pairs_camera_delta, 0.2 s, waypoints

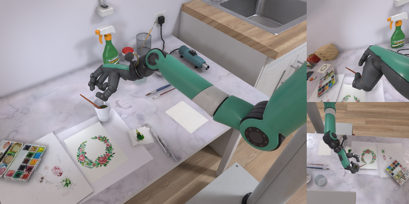R -212 -29 840, -63 77 9, -57 -53 63, 16, tips 24 33 133, 25 84 136, 9 55 93. Camera 721, 1 -71 -71

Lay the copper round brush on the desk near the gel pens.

position x=-4 y=+4 z=+1 rotation rx=+0.0 ry=-0.1 rz=+0.0 grip=-6 thumb thumb_x=+0 thumb_y=+5 thumb_z=+0 index index_x=+1 index_y=-5 index_z=+0 middle middle_x=+0 middle_y=+0 middle_z=+0
